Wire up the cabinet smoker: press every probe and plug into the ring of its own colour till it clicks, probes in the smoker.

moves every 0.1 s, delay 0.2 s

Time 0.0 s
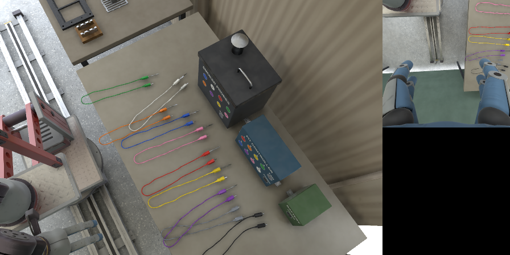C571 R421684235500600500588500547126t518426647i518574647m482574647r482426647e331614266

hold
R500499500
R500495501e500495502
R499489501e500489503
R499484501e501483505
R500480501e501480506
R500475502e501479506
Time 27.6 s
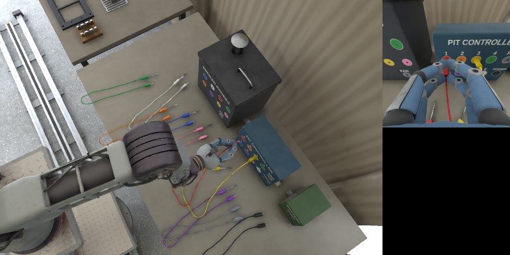C571 R536758319580534549552500415000t518497648i518508648m482508647r482490647e476642285

R504500503
R503500502
R503500502
R504500502
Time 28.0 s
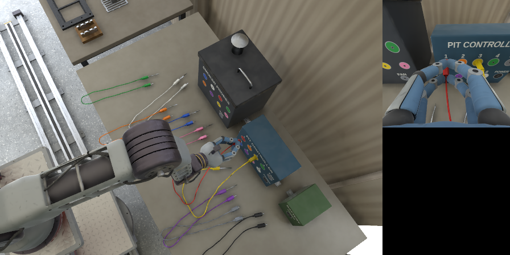C571 R539758320581534548551500414000t518497648i518508648m482508647r482490647e476642285

R504500502
hold
hold
hold
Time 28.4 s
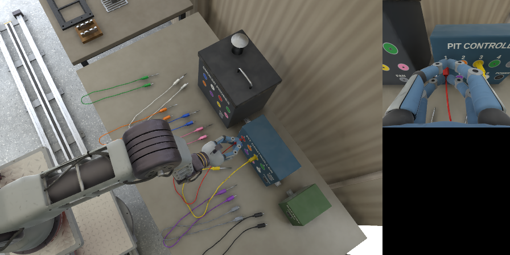C571 R540758321581534548551500414000t518497648i518508648m482508647r482490647e476643285

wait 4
R505500503
R508500505
R509499505
R510498506
R511498507
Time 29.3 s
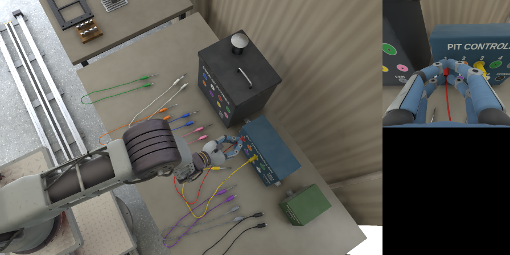C571 R541758322580535548551500414000t518497648i518508648m482508647r482490647e476643286

R510499506
hold
hold
hold
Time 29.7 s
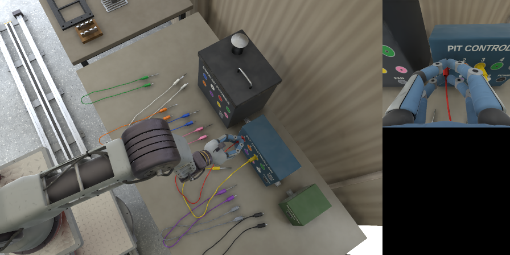C571 R542758322580536548551500414000t518497648i518508648m482508647r482490647e476642286

hold
hold
R509499506501500498500
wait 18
R510499506501500498500
hold
hold
hold
hold
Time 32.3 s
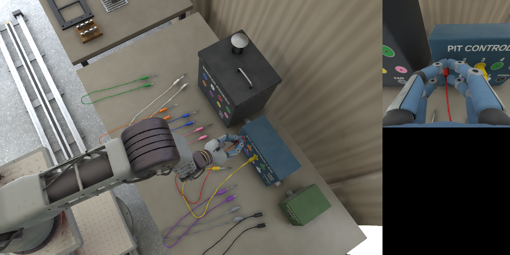C571 R542758322580537547551500414000t518497648i518508648m482508647r482490647e476642286

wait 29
R504500502i500483492
R498500499t500504497i500490495m500491496r500510496
R492497495t500490499i500504498m500505499r500497499
R485493492t500481499i500514499m500514499r500488499
R475489491500501499500t500483500i500516500m500516500r500485500
R466489495500502500500t500489500m500512501r500488501
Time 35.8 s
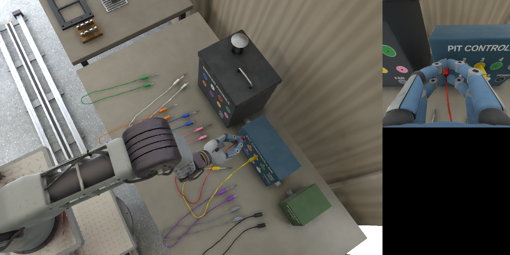C571 R540757321581535548551500414000t518492647i518508646m482509646r482491646e476640285

R459495505501504500500i500506500
R458503516501505500500
R458511523500506500500
R461515525500506499500
